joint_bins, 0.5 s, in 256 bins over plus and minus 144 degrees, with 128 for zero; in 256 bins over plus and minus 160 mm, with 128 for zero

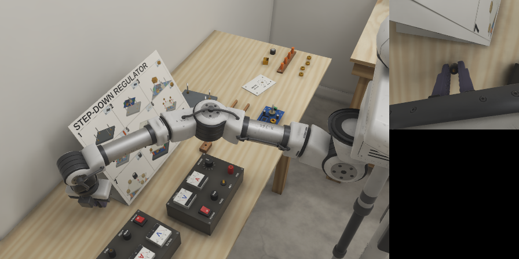R joints -4 99 -98 53 -89 98 -51, 843 284 44, 8 -23 -97, -96 -28 -1, 15. Torso joints 627. Base. Camera 309 726 930, 32 -64 -70, -91 -41 -4

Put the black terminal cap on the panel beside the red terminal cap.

140 134 134 150 131 129 120 0 128 128 128 128
